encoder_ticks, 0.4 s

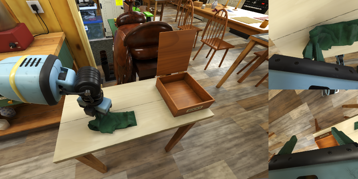R joints 51 114 10 129 128 -99 39, 296 -382 319, 0 0 -100, 0 100 0, 110. L joints 128 32 -108 114 -92 80 61, 453 136 69, 4 9 -99, -34 -93 -10, 7. Torso joints 371. Base. Head -3 47. Camera 206 -4 492, 68 -4 -73, -5 -100 0
2625,3342,2160,3514,3501,923,2496,110,3503,2413,821,3343,997,2957,2743,7,371,0,0,2048,2013,2584

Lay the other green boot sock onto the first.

2626,3341,2159,3514,3501,923,2496,110,3510,2200,838,3199,1070,3071,3004,7,371,0,0,2048,2013,2583
